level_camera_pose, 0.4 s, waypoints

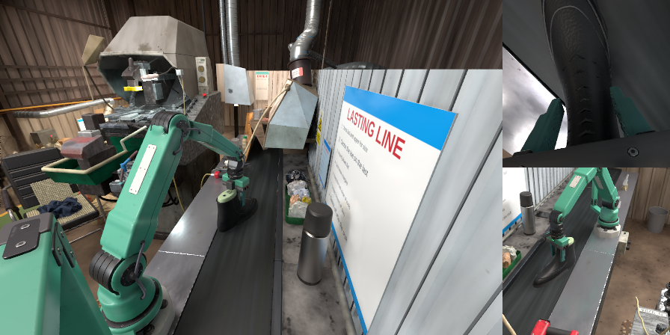R -66 525 781, 0 100 0, 82 0 -57, 57. Camera 624, 0 42 91, 100 0 0
R484631445500600500582500443057

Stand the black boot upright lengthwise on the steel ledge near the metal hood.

R484621445500600500583500444048
